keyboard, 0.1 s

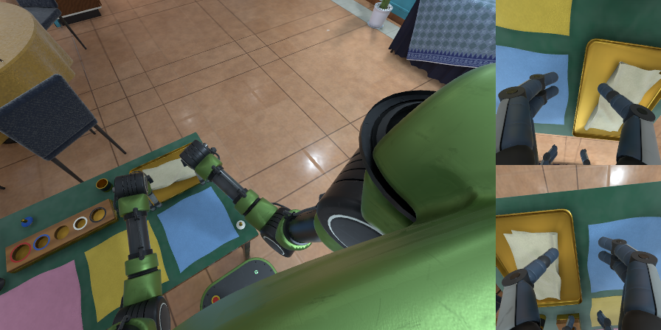R -192 804 423, 2 100 -2, 52 -3 -85, 59, tips 0 -39 146, 12 37 147, -12 38 146. L -365 804 317, 1 100 -2, -55 2 84, 59, tips 0 38 145, 12 -38 146, -12 -37 147. Base. Head -32 60. Camera 902, 0 87 50, 100 0 0

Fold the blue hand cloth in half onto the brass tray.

R> d9 s16 L> d9 s15
